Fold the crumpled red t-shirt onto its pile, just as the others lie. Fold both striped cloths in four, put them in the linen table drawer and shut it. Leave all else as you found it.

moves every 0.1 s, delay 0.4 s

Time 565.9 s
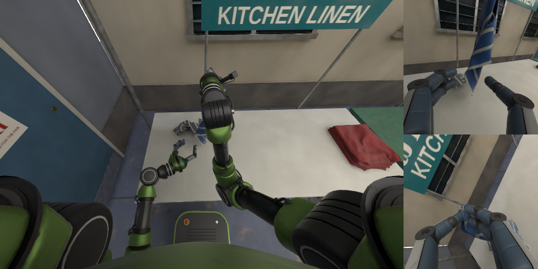C555 R516584369529545584552566446000t500483642i512496644m488496643e530648281 L480654338538517591592500461050t500534646i512467646m488467647e445653208 E500555

R527552503493500500500 L492506490483491506500
R529553506492500500500 L495506490483491505500
R530552508493500500500 L498506492485492504500
R531551511493500499500 L502506493487492504500
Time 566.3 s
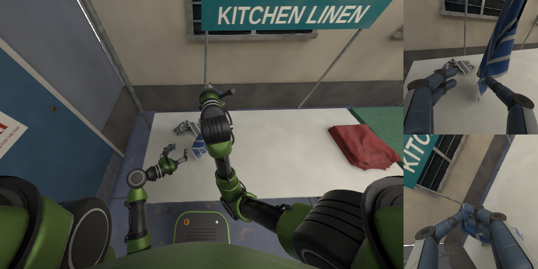C555 R517596362529549582552564443000t500483642i512496644m488496643e536654270 L470656333532535588594499466050t500534646i512467646m488467647e451652206 E500555

R533549514493500499500 L507506495489493503500
R535547516492500498500 L511506496490494502500
R536546518492500498500 L514506497492495501500
R536545519492500498500 L515506497493495501500
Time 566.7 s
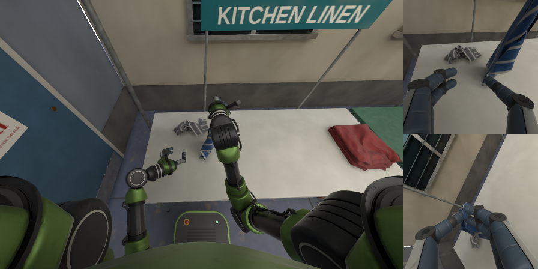C555 R525613364529555578553559439000t500483642i512496644m488496643e545658260 L467659330522553582597499475050t500534646i512467646m488467647e449652206 E500555

R536546520493500498500 L515506497493495501500
R536545520493500498500 L515506497493495501500
R536546520493500499500 L515506498493495501500
R536545520493501499500 L516506498493495501500
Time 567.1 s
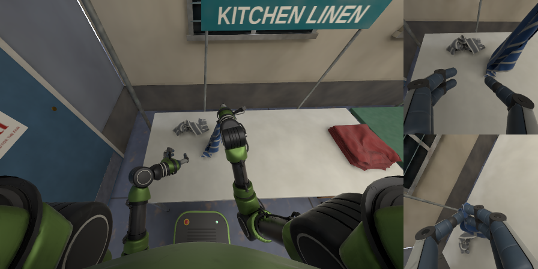C555 R536628369530561573554552434000t500483642i512496644m488496643e551659254 L470661329514562577598499482050t500534646i512467646m488467647e444652207 E500555

R536545520493500498500 L516506498493495501500
R536545520493500498500 L516506497493496501500
R537544521493500498500 L517506497493496501500
R538543521493500499500 L518505497493496501500
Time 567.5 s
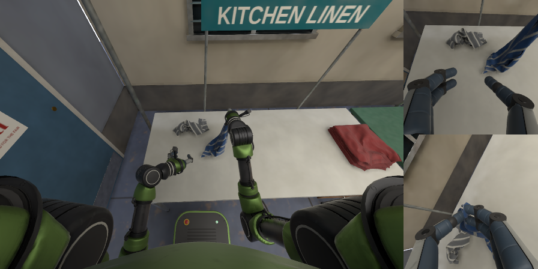C555 R547643376532566568555546430000t500483642i512496644m488496643e553659253 L474663328509568572599499488050t500534646i512467646m488467647e439653209 E500555

R539541522493499499500 L519505497493496500500
R539540523493499499500 L521505497493496500500
R540539524494499499500 L523505497494497500500
R541538524494499499500 L524505498494497500500
